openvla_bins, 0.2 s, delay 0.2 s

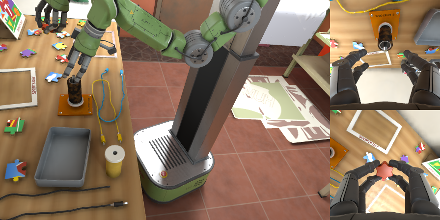R -437 -307 948, -51 71 48, -72 -66 21, 19, tips 19 -18 145, 18 16 145, -18 15 144, -18 -16 145. L -302 -140 840, -58 62 53, 11 71 -70, 82, tips 19 49 146, 18 -49 147, -18 -49 147, -18 49 146. Base. Camera 706, 18 -71 -68

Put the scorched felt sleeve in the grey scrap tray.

128 128 128 128 128 128 7 128 128 128 128 128 128 128 128 128 128 128 128 127 132 131 128 128 128 146 127 122 128 128 132 128 128 133 128 128 123 128 128 128 128
